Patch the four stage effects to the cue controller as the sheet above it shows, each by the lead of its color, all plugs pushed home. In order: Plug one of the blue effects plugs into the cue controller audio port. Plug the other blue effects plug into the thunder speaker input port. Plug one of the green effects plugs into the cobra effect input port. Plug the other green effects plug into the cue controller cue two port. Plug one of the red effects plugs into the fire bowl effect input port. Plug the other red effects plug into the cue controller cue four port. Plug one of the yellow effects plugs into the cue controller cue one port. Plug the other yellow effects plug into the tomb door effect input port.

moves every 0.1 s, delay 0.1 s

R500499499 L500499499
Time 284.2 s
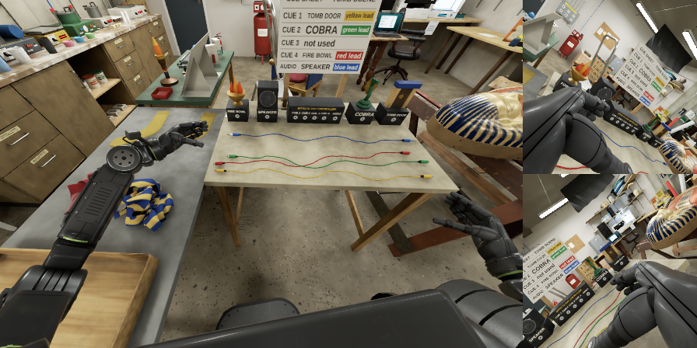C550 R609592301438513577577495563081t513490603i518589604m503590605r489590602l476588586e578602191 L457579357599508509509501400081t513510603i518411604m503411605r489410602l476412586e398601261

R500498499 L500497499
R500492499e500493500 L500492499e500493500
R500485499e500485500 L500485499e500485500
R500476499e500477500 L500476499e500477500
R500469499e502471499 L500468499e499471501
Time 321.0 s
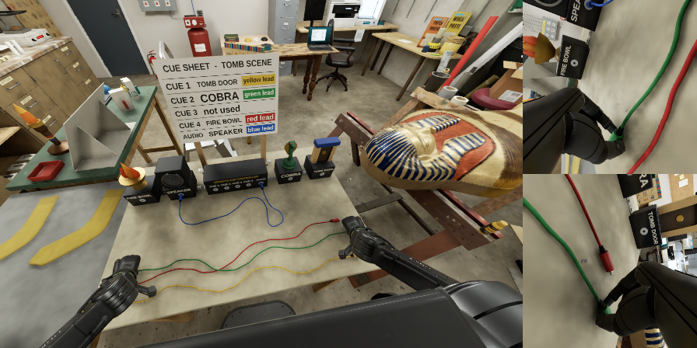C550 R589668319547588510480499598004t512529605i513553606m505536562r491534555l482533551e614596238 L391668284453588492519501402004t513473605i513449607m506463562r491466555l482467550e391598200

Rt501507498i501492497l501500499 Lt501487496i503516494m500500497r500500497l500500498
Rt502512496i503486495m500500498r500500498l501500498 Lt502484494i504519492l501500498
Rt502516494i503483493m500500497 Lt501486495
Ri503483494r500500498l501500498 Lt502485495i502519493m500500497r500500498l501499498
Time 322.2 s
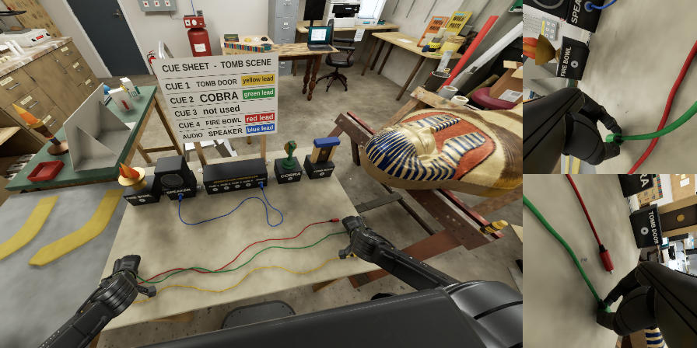C550 R589667319547588510480500598001t512530604i513551606m505537555r492533550l482533545e614596238 L391667284453588492518500402001t506472604i518455606m506463554r492466549l482466544e391597200

R487483506499486498500t501507498i501490497 L520476512500514500500t507491498i497507497l500499499
R483482508499482498500t501506498i501492498m500501499 L530477518500519500500t506493499r500499499
R478483511499479498500r500501500l500501500 L537481523500522500500t504493499m500500501r500499500l500499500
R474485514498477498500 L542487527499524501500t501492498
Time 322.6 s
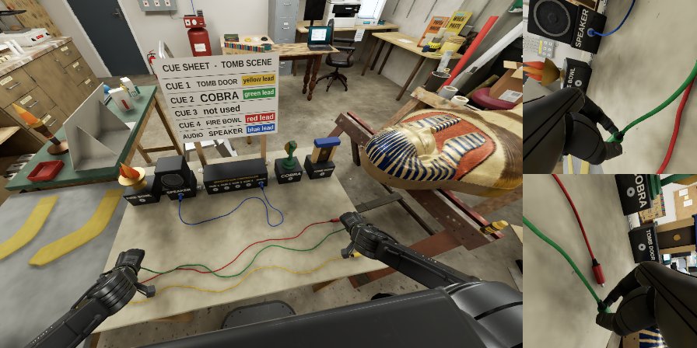C550 R585662321547587516466502594002t512529605i513551606m505537553r492534548l482534544e617592241 L397660288453588499503500400004t509474605i514453606m506462553r492465547l482465543e387593203

R471489515498476498500m500500501 L545492529499525500500t500489497i502511496r500500501
R470492516498476497500t501509497i501491497 L546496530499525500500t500488496i502513495
R470495516498476497500t501511497i502489497r500501499 L547498530500525500500t500487496i502514494m500500499r500500499
R470497516498475497500t501512496i502488496m500500499l500501499 L547499530500526500500t502486496i502515494
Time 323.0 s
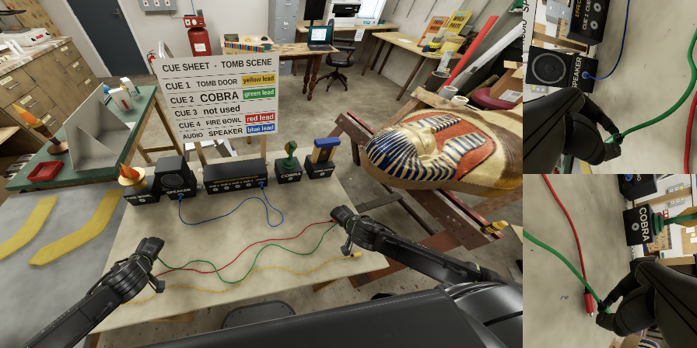C550 R576659326545586525444505582002t512529604i513551606m505537554r492535548l482534544e619589247 L411658297453588510477499403003t506474604i514454606m506462554r492464548l482465543e387596209

R470498516498475498500t501513495i502486495 L547499530500526500500t503484495i503516493
R469499516498475498500t502515495i502485494 L547499530500526499500i503516493
R469499517498475498500i503484494 L547499530500526499500
R469499517498475498500i503485494 L547499530500526499500
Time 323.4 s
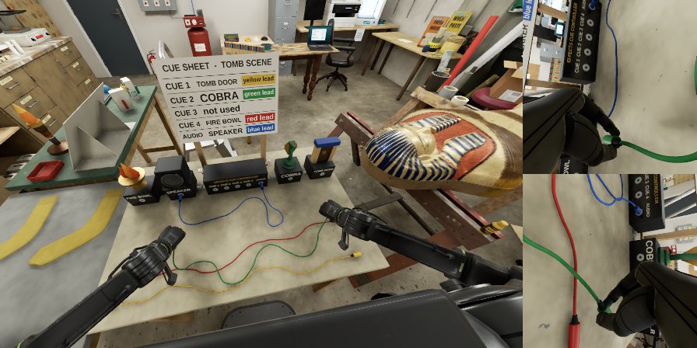C550 R566658332539585534424509565002t512530604i513551606m505537553r492536547l482535543e617590254 L426657307457588522452498412001t501472603i515456605m506462553r492464547l482465543e389602218

R469499517498475498500t502516494 L547499530499526499500
R469499517498476498500 L546498530499526500500
R469499516498476498500 L546498530500526500500
R469499517498475498500 L546499530500526500500
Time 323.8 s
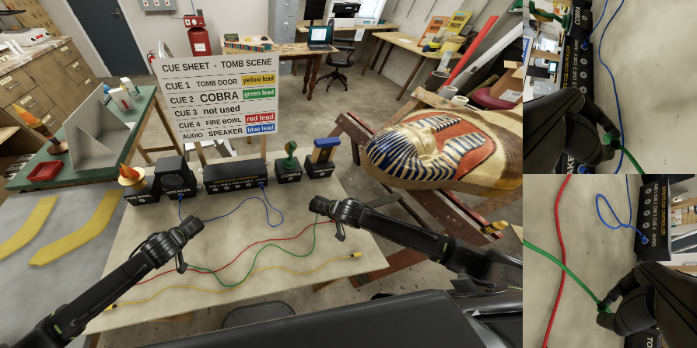C550 R557658337532585542410513543002t512530604i514551605m505537553r492536547l482535543e615591262 L440657317464588532430497429000t499472602i515458604m506462553r492464547l482465543e392606229

R471500518498475498500 L546499530500526499500
R472500520498475498500 L547499531499526499500
R474501522498475498500t503515495 L545499532499525499500t511486497
R477502524498476497500 L542500535499525499500
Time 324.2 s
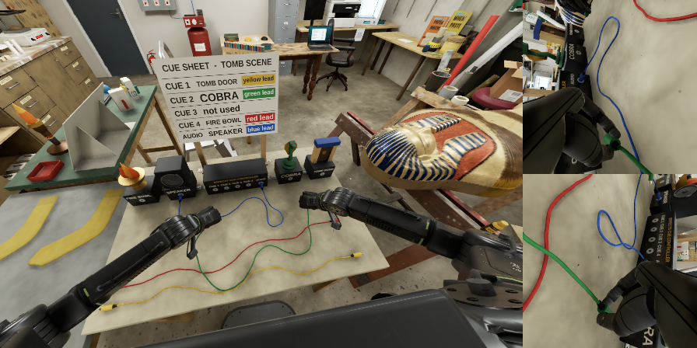C550 R547659344522586547403516517002t512530604i514551605m505537553r492536547l482535543e611591272 L455657326474588540413496450000t498471602i515459604m506462553r492464547l482465543e395607242

R480503525498477498500 L535501537500524500500
R485504525499479498500 L525502539500523499500
R489504524499482498500 L515503537500519500500
R492504522500487499500 L505504534500513499500
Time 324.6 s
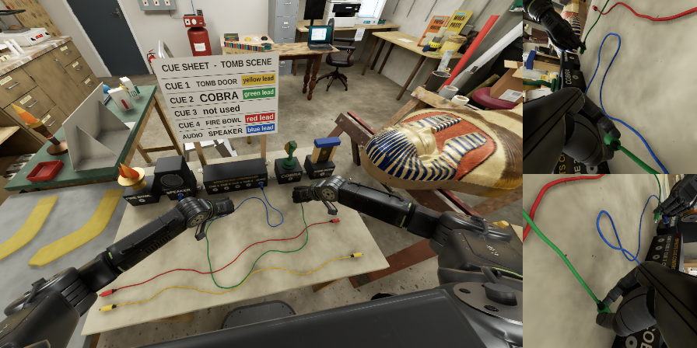C550 R541660351513586549402519493002t512530604i514551605m505537553r492536547l482535543e605591281 L466658338484588544404496474000t498471602i515459604m506462553r492464547l482465543e401606257

R494503517500491499500t504516494 L500503526
L498502516
R498500504t503511496i500490496r499501499 L499500507t512488498i501509496r500499500
Rt502507498i500494498 Lt512493500i500504498
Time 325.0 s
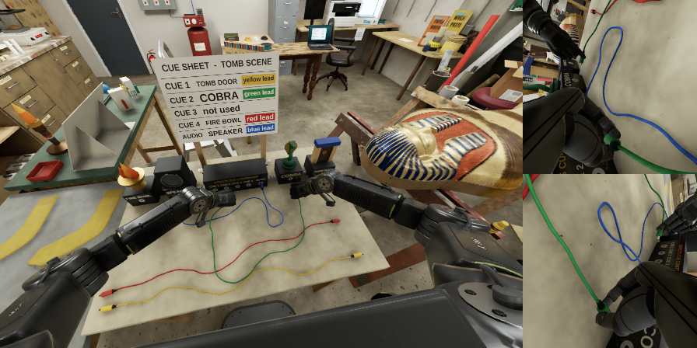C550 R540661357509586550403520483002t513530604i514551605m505537553r492536547l482535543e600592286 L466660345489588545402497482000t498471602i515459604m506462553r492464547l482465543e404602266

Rr500500501 Lt513494500i500502499
Rm500500501l501499501 Li501503499m500500501r500500501
Lt509491499r500501501l501501501
hold
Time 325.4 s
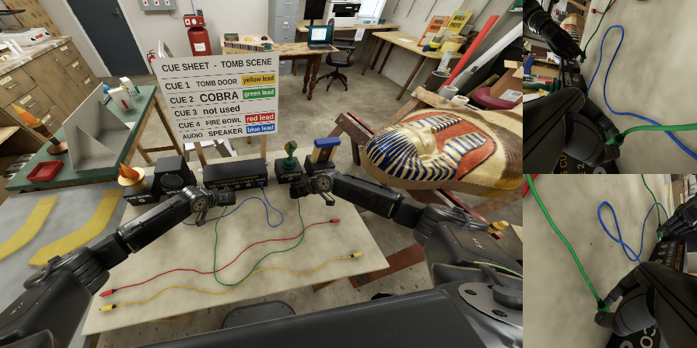C550 R539662357509586550403520483003t514529605i513551605m505537554r492536548l482535544e600592287 L466659346489588545402497482004t506475604i514455605m506462553r492464548l482465543e404602267

R500499499
R500499502 L500500500
R499498507500499500500 L499501504501497500500
R498498513500497500500 L498502509502494501500
R497498518500497500500 L497503514503490501500
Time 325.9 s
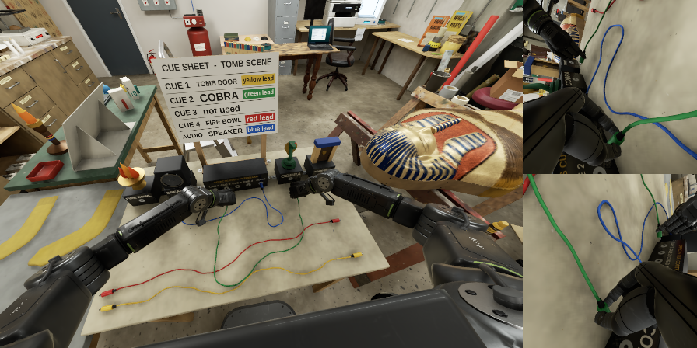C550 R539661358509586550403520483003t514529605i513551605m505537554r492536548l482534544e599592287 L466660347489588546402497482004t506474604i515454606m506462554r492465548l482466544e404602267

R496497521501496500500t500508498m500500501 L497503517504487501500
R495497522501496500500 L497502519504486501500t503490498i500509497m500501501
R496497520501496500500 L496501518504487501500t503489497i501510496
R496498518 L497500515503490500500t503487497i502512495m500500499l500499499
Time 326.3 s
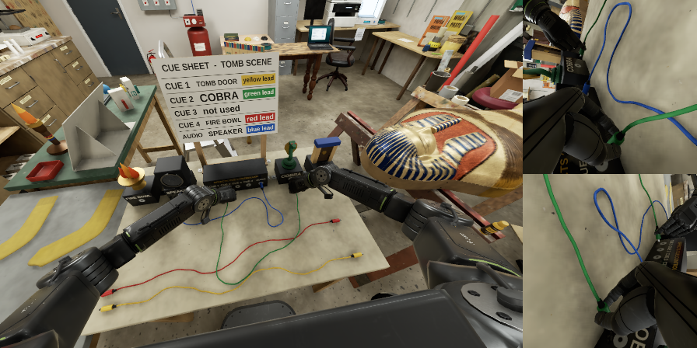C550 R538661364507586550404520479002t514529605i513552605m505537555r492536548l482534544e595593290 L465661352482587547405497470004t506474604i514454606m506462554r492465548l482466544e408605267

R497499513 L498500511t503486496i502514494r499499499
R498499508 L499499507t503487497i501511496
Lt505491499i500506498
Lm500500501
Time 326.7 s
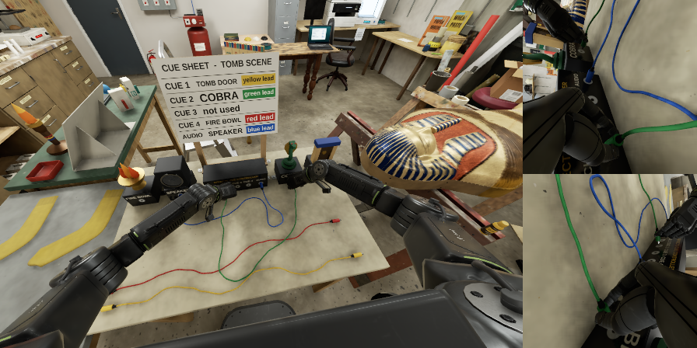C550 R537661369505586551405519477002t514530605i513552605m505537555r492536548l482534544e591593293 L465661356478586547407497462002t503474604i514456605m506462553r491464548l482465543e411606268

Rt499507498i501492498 Lr500501501l500501501
Lt506491498i501507497
hold
hold
